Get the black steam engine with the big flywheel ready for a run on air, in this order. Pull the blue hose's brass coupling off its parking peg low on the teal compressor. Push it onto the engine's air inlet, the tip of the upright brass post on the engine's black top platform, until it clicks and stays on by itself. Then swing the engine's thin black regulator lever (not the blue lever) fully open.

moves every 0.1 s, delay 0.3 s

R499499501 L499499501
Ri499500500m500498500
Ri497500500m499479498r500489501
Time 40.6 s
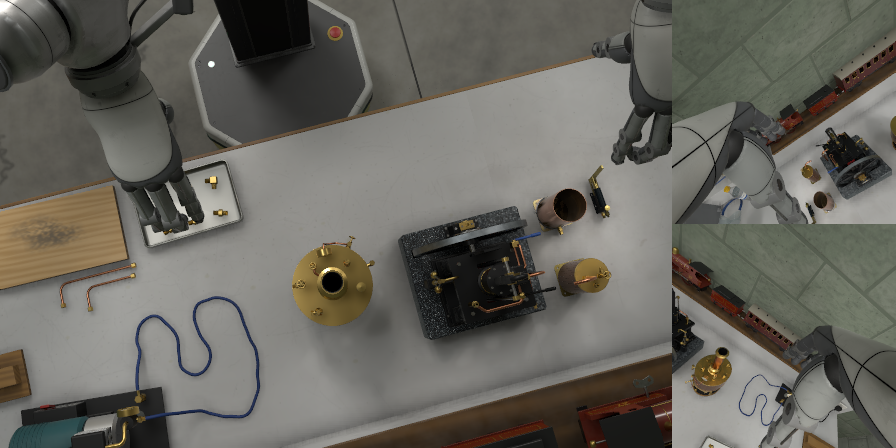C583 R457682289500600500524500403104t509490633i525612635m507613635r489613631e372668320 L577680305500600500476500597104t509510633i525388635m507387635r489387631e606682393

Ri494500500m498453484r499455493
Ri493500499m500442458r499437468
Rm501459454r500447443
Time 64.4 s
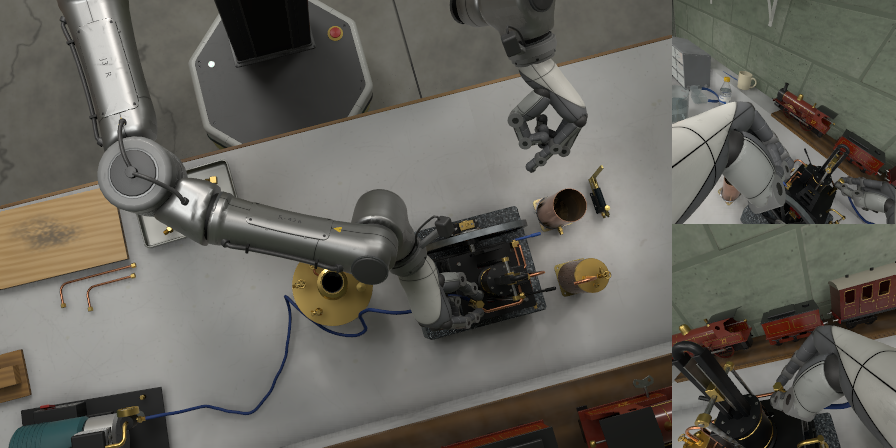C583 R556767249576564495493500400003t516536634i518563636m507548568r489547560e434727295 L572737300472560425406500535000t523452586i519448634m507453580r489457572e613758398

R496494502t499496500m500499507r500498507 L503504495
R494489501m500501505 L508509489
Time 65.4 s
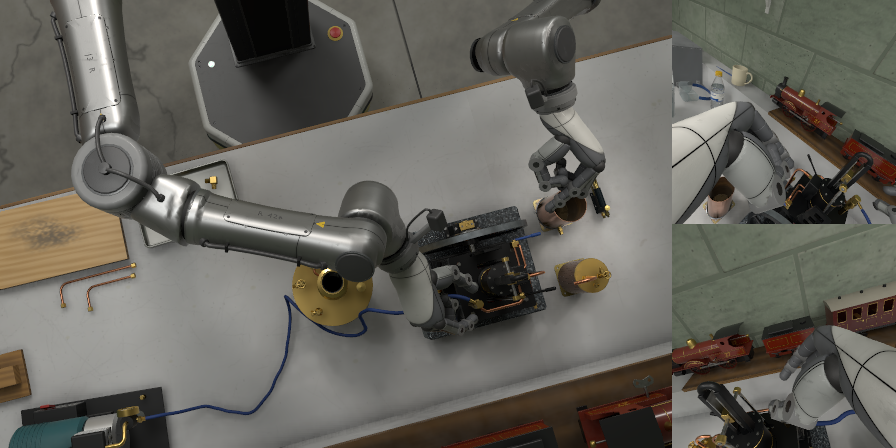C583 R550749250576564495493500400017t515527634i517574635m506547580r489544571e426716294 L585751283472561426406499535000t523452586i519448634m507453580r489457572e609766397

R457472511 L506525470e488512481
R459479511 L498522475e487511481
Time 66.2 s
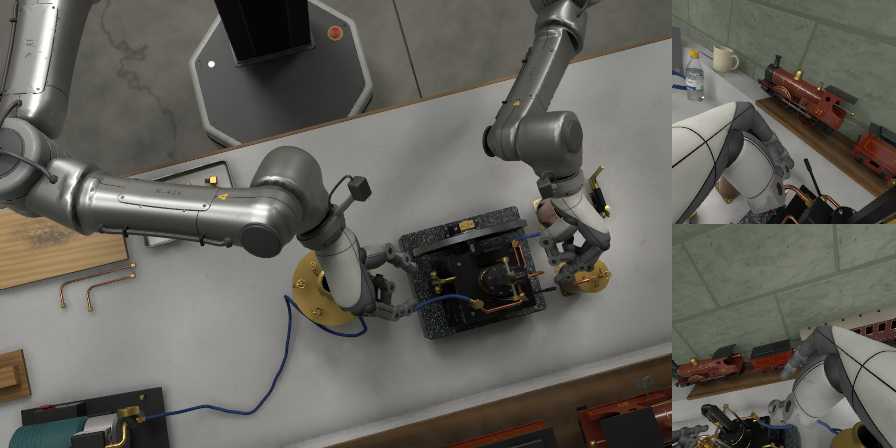C583 R524728256577564495493500400017t515527634i516574635m507547580r489544571e401704295 L590771259472561426406500535000t523452586i519448634m507453580r489457572e600775385

hold
hold
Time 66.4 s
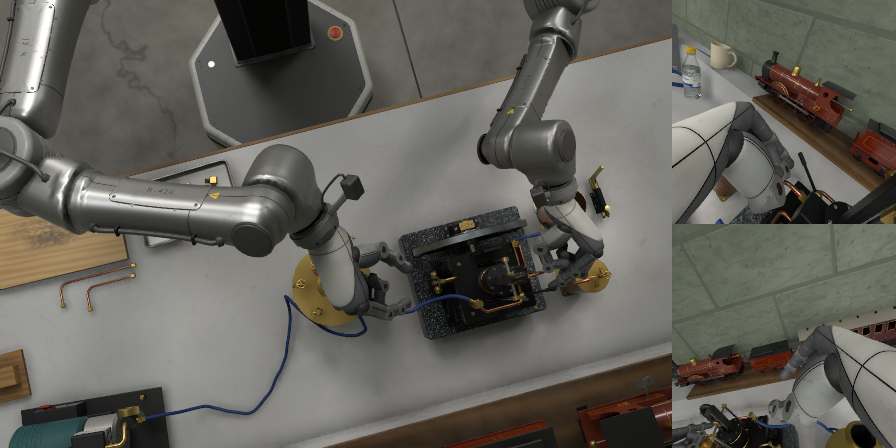C583 R523728256576564495493500400017t515527634i516574635m507547580r489544571e400704295 L589773258472560425406500535000t523452586i519448634m507453580r489457572e599776384

hold
hold
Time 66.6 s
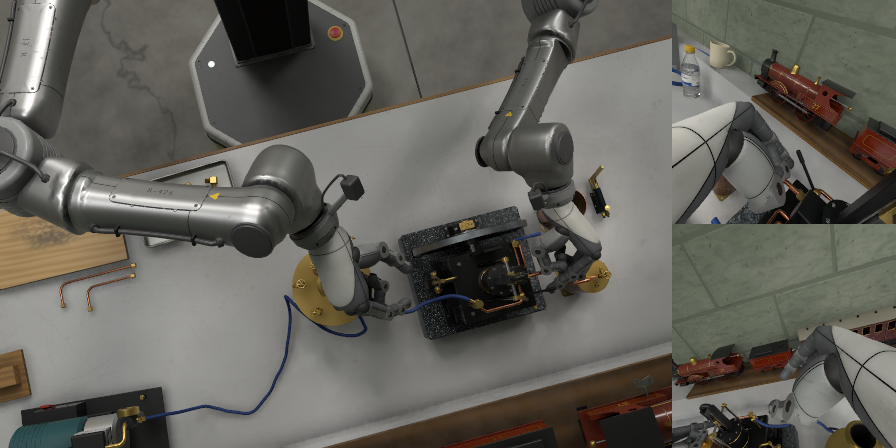C583 R523727256576564495493500400017t515527634i516574635m507547580r489544571e400704295 L589773257472560425406500535000t523452586i519448634m507453580r489457572e599776384

L498498501
L498497502
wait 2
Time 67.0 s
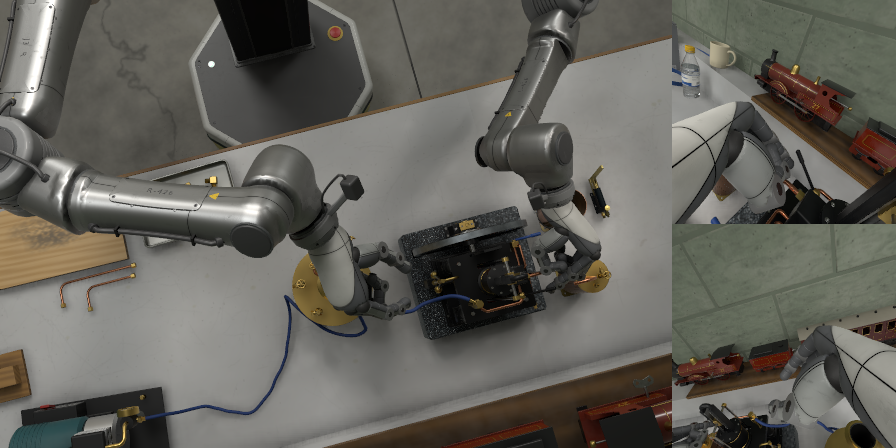C583 R523728256576564495493500400017t515527634i516574635m507547580r489544571e400704295 L589773257472560425406500535000t523452586i519448634m507453580r489457572e599776384

hold
L496496500
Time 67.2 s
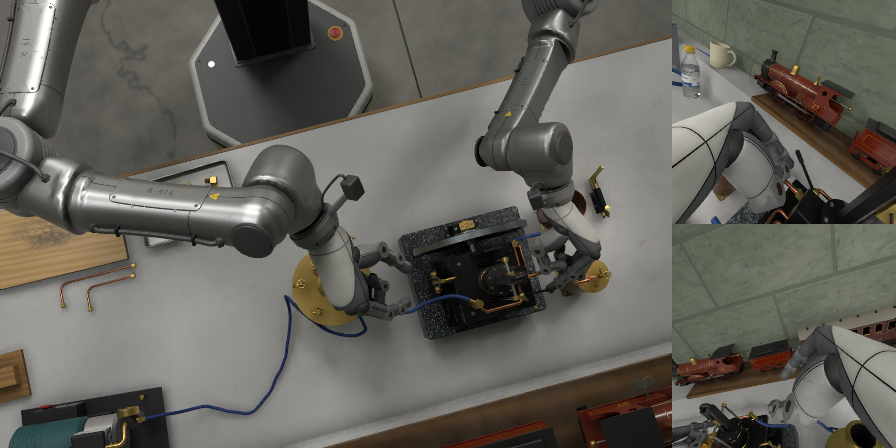C583 R523728256576564495493500400017t515527634i516574635m507547580r489544571e400704295 L589773257472560425406500535000t523452586i519448634m507453580r489457572e599776384

L494493500
L492490499
L491488499
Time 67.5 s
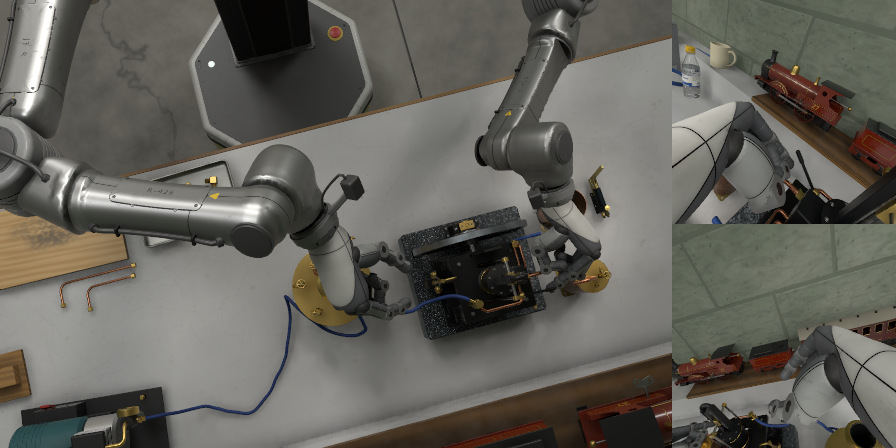C583 R523728256576564495493500400017t515527634i516574635m507547580r489544571e400704295 L588772257472560425406500535000t523452586i519448634m507453580r489457572e599776384

L490487499
L489486498i500499500
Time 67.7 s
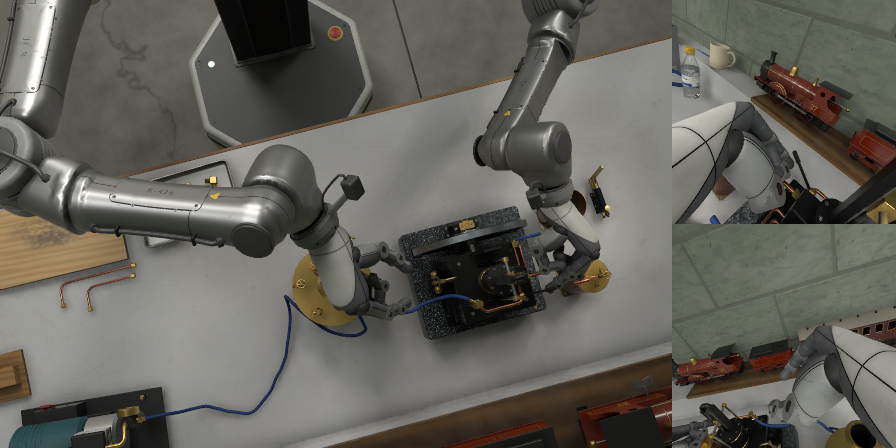C583 R523728256576564495493500400017t515527634i516574635m507547580r489544571e400704295 L587771257472560425406500535000t523452586i519448634m507453580r489457572e599776383

L487485497i501504499
L485486497
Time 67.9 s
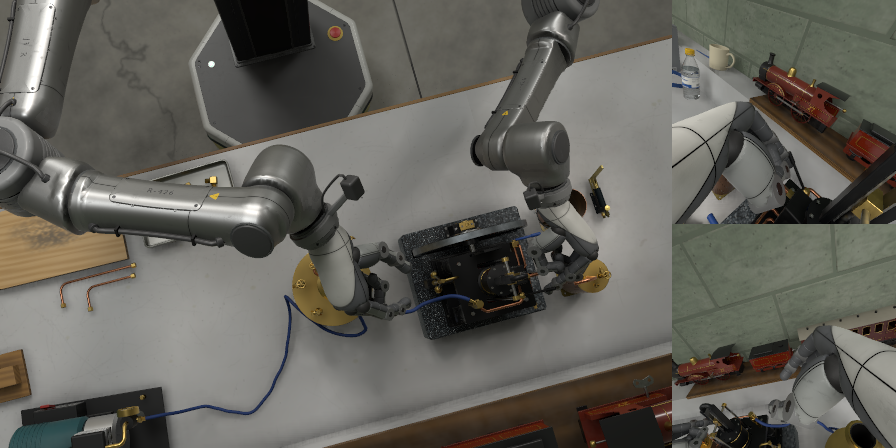C583 R524728256576564495493500400017t515527634i516574635m507547580r489544571e400705295 L586769257472561425406500535000t523452586i518445635m507453580r489457572e599775381

L484488498i502511497
L484490498i502511497
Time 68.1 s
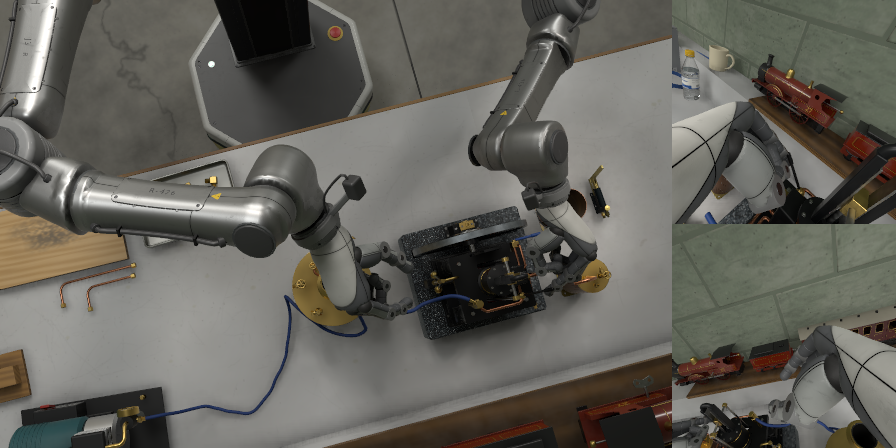C583 R524728256576564495493500400017t515527634i516574635m507547580r489544571e400704295 L584767256472561425406500535000t523452586i517441636m507453580r489457572e598774380

L483493498i502512496e495498489
L483495498i502513496e495498490
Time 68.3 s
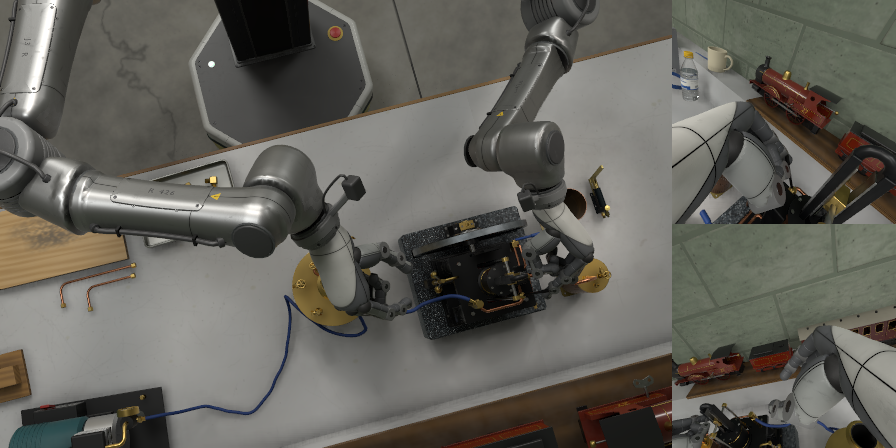C583 R524728256576564495493500400017t515527634i516574635m507547580r489544571e400704295 L582765255472560425406500535000t523452586i518440637m507453580r489457572e597774378

L485496499i501511497
L488498500i502513496
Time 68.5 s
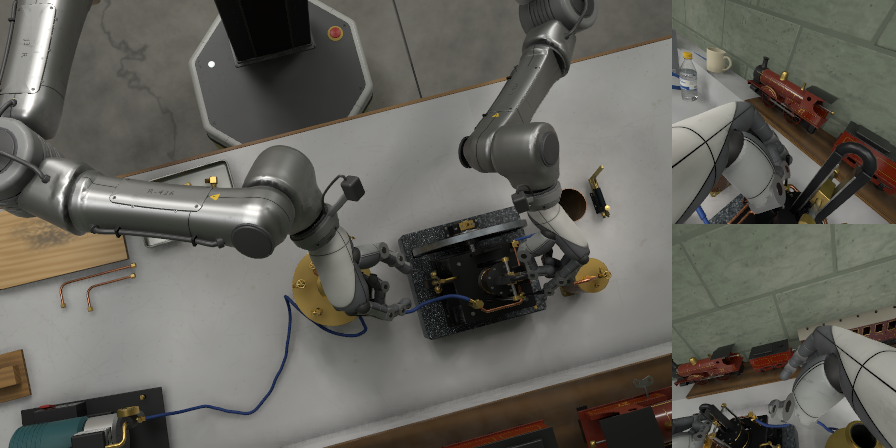C583 R524728256576564495493500400017t515527634i516574635m507547580r489544571e400704295 L579764255472560425406500534000t523452586i518441637m507453580r489457572e597774376

L491498502i502513496
Li503517494
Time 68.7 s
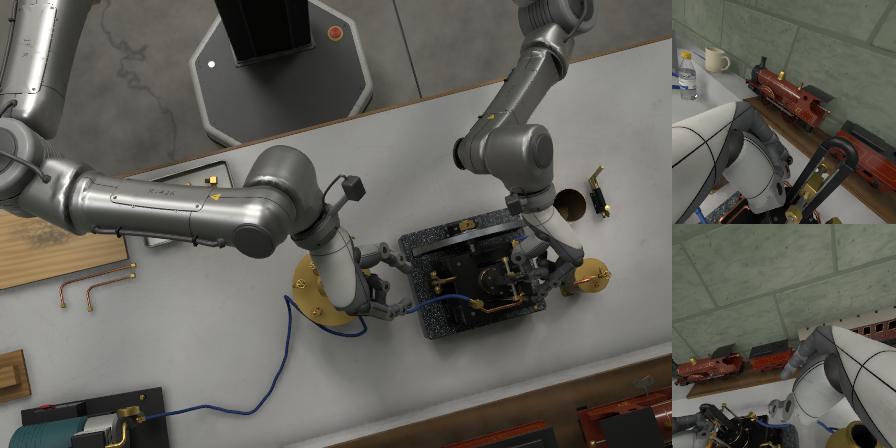C583 R524728256576564495493500400017t515527634i516574635m507547580r489544571e400704295 L577763254472560425406500534000t523452586i518441637m507453580r489457572e596773374

Li502519494
Li502520493
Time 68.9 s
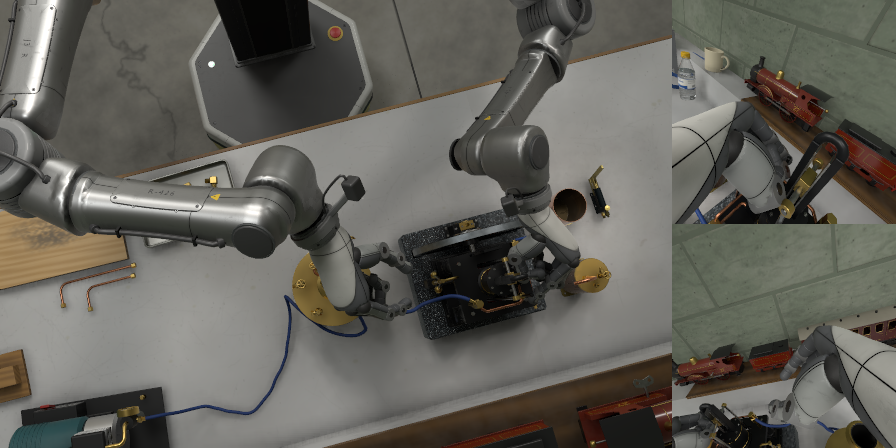C583 R524728256576564495493500400017t515527634i516574635m507547580r489544571e400704295 L577763254472560425406500534000t523452586i518440637m507453580r489457572e595774374

Li503521492
L494498502i503519494
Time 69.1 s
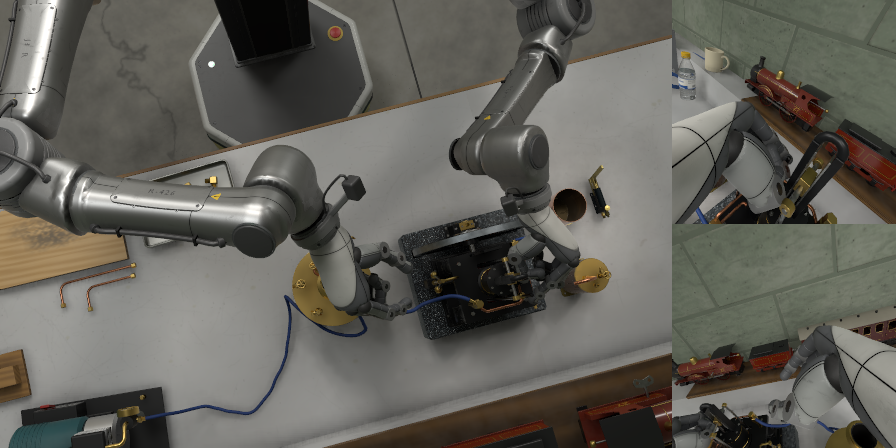C583 R524728256576564495493500400017t515527634i516574635m507547580r489544571e400704295 L577763254472560425406500534000t523452586i517440637m507453580r489457572e595774374

L498498504i504522492
L504497506i504522491
L513495509i504521492
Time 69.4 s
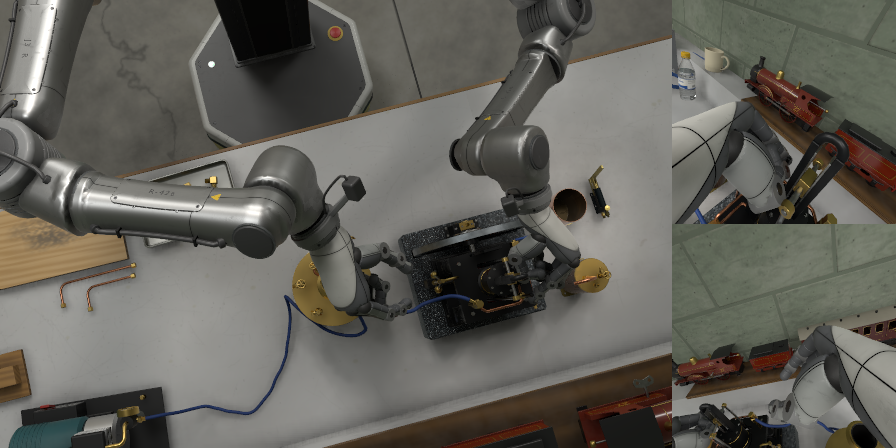C583 R524728256576564495493500400017t515527634i516574635m507547580r489544571e400704295 L577763254472560425406500534000t523452586i517441636m507453580r489457572e595774374

L520491515i504521491
L520483526e517490521
